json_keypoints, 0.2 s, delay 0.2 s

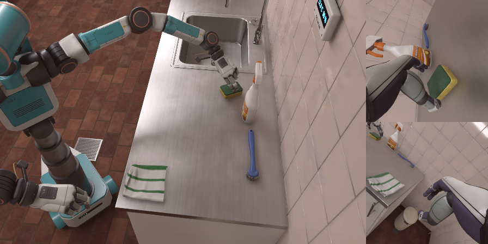R 594 -27 214, 15 22 -97, 56 79 26, 39, tips 15 21 122, 24 75 123, 7 75 123, -9 32 78, -19 32 70. L 399 801 61, 26 38 -89, -93 35 -12, 88, tips 15 4 122, 24 -98 121, 7 -99 123, -8 -31 78, -18 -32 70. Camera 1073 -14 1052, -49 39 -78, 62 78 0
{"right": {"points": [576.3, -53.2, 329.9, 577.3, -50.6, 206.3, 610.3, -4.1, 221.7], "thumb": [14.8, 20.8, 122.1], "index": [23.8, 75.0, 122.8], "middle": [6.5, 74.7, 122.9], "ring": [-8.9, 31.5, 78.0], "little": [-18.6, 31.8, 70.3]}, "left": {"points": [368.2, 755.7, 167.8, 349.0, 820.0, 54.6, 449.4, 782.5, 67.7], "thumb": [14.6, 4.3, 122.1], "index": [23.7, -98.1, 120.8], "middle": [6.8, -99.1, 123.0], "ring": [-8.3, -31.4, 78.0], "little": [-18.2, -32.0, 70.3]}}

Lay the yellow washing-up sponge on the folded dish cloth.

{"right": {"points": [576.3, -53.0, 330.0, 577.4, -50.4, 206.4, 610.2, -4.0, 221.7], "thumb": [15.0, 21.2, 122.2], "index": [23.8, 74.6, 122.8], "middle": [6.5, 74.7, 122.8], "ring": [-9.0, 31.0, 76.7], "little": [-18.2, 32.0, 70.7]}, "left": {"points": [368.6, 757.6, 131.1, 353.6, 820.4, 18.5, 445.7, 786.0, 30.6], "thumb": [14.9, -0.4, 122.5], "index": [23.7, -96.7, 120.9], "middle": [6.8, -96.3, 123.0], "ring": [-8.3, -31.4, 77.6], "little": [-17.8, -32.7, 69.9]}}
